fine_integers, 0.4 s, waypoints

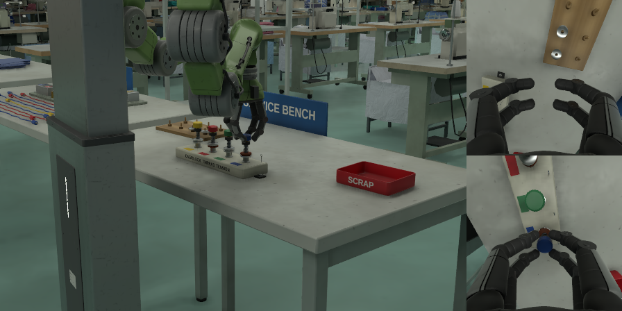R 314 40 922, 0 0 -100, 100 1 0, 14, tips 18 -15 147, 18 15 147, -18 15 147, -18 -16 146. L 397 396 975, 0 0 -100, 91 41 0, 28, tips 18 22 131, 18 -22 130, -18 -22 130, -18 22 130. Base. Camera -567 -1415 1313, 49 84 -25, 86 -50 0
31390,3961,92244,22117,22262,-29,1407,1842,-1485,14656,1842,1522,14684,-1842,1522,14684,-1842,-1609,14639,39669,39572,97531,16991,26418,-19,2818,1843,2222,13070,1843,-2196,13049,-1842,-2196,13049,-1842,2196,13049,0,0,0

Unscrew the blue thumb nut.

31403,3925,92009,22128,22253,-6,0,1842,-696,14658,1842,606,14694,-1842,605,14693,-1842,-846,14645,39706,39567,97513,16992,26420,-26,2849,1842,2207,13068,1842,-2242,13013,-1842,-2242,13014,-1842,2243,13013,-28,5,0
